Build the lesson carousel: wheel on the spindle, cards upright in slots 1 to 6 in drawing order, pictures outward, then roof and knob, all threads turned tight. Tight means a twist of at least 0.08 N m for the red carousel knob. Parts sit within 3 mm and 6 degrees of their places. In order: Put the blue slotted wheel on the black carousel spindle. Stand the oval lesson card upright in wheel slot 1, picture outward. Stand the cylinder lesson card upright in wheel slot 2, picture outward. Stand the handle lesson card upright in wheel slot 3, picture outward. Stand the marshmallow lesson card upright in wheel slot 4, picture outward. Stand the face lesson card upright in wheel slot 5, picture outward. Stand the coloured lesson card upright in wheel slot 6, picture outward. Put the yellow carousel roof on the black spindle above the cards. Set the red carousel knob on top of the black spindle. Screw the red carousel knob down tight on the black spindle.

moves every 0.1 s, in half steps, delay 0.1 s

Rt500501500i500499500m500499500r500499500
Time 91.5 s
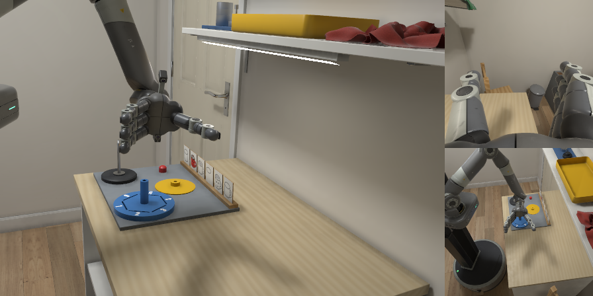C517 R474557451531507405405495469152t500408676i530590678m500590678r470590678e408465512

R499502493504504495500t500509500i500491500m500491500r500491500
R495504481512510488500t500512500i500488500m500488500r500488500
R492506462522518474500t500511499i500489499m500489499r500489499
R487508444530530461500t500508499i500490499m500490499r500490499
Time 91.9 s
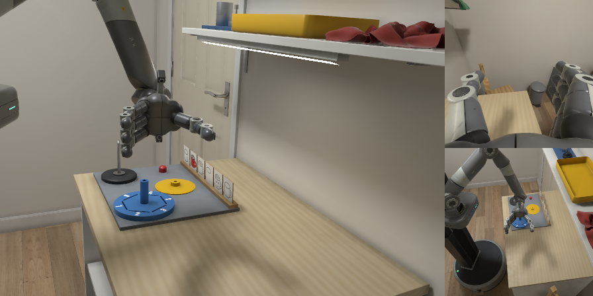C517 R472559445522514404403513480134t500420676i530577678m500577678r470577678e411462509

R482512436537540448500t500507500i500489500m500489500r500489500
R479514432540546441500t500506500i500488500m500488500r500488500
R476510433537552438500t500507500i500488500m500488500r500488500
R474508439534556436500t500507500i500488500m500488500r500488500
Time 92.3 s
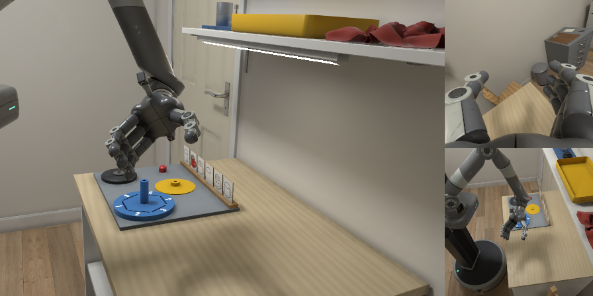C517 R468562432501533406416552517115t500426676i530564678m500564678r470564678e416454494

R475508446529558436500t500508499i500488500m500488500r500488500
R477504451527560437500t500509499i500488500m500488500r500488500
R482502455523562436500t500510499i500488500m500488500r500488500
R483500458520564437500t500510500i500488500m500488500r500488500
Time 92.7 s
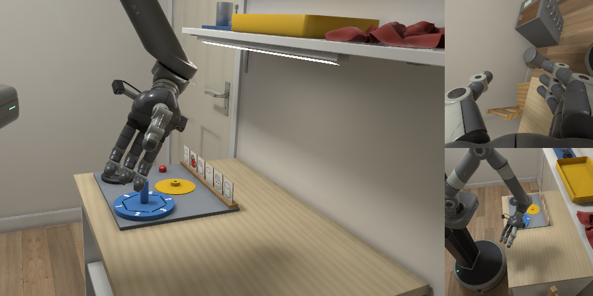C517 R462564421481558421477576561088t500437676i530548678m500548678r470548678e416446480

R484498461517566440500t500511500i500488500m500488500r500488500
R487496464514568443500t500511500i500488500m500488500r500488500
R489492465511568444500t500511500i500488500m500488500r500488500
R491490466511570444500t500512500i500495500m500495500r500495500
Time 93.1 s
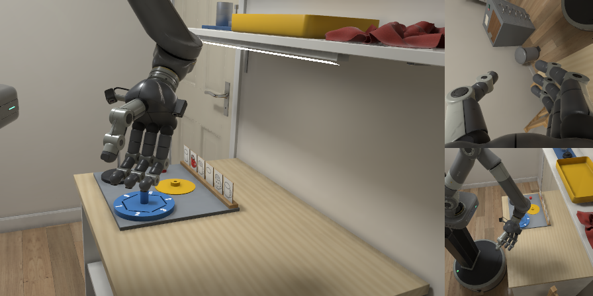C517 R458563413474575439545565561062t500449676i530534678m500534678r470534678e412439469

R494486467510572446500t500512500i500495500m500495500r500495500
R496484468507574449500t500512500i500497500m500497500r500497500
R499480467506574450500t500512500
R500478465506576450500t500502500i500498500m500498500r500498500
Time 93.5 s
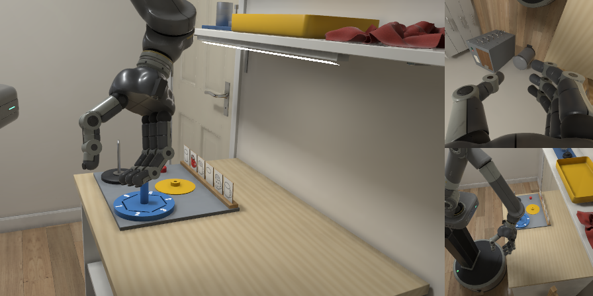C517 R458560406478588457591534522046t500462676i530531678m500531678r470531678e406433460

R498474464505578452500t500510498i500493499m500493499r500493499
R500470463504578454500t500502500i500499500m500499500r500499500
R501468461506578455500t500510498i500496499m500496499r500496499
R502466460506578455500t500501501i500503501m500503501r500503501
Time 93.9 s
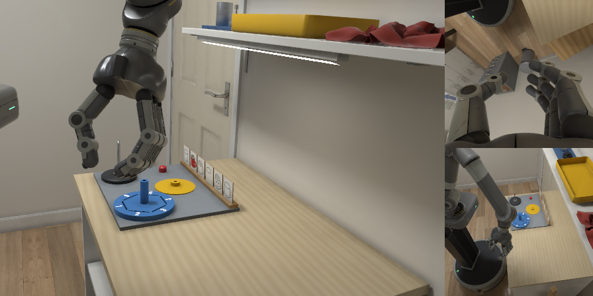C517 R458554399487595470595504470038t500467675i530528678m500528678r470528678e397428453

R502460455505578457500i500503500m500503500
R501458452506580459500
R499456452506580459500r500501500
R497452451506580459500
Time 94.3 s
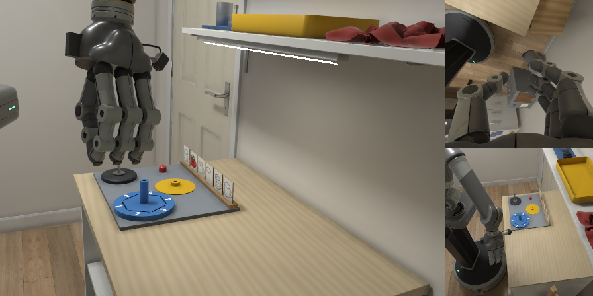C517 R459543387505597478549478416041t500467676i530531678m500531678r470530678e386424448

R493450449509580458500
R490448446509580458500
R489444443511578459500
R487442444511576459500
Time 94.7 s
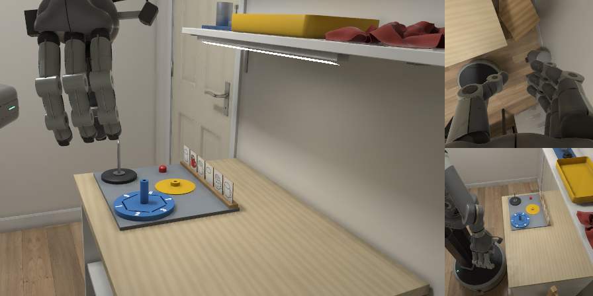C517 R457533377521595477491479403041t500467676i530531678m500531678r470530678e371421442

R484444445510574461500
R483446449511568463500
R485454459508554471500
R488468471504538480500e457502488
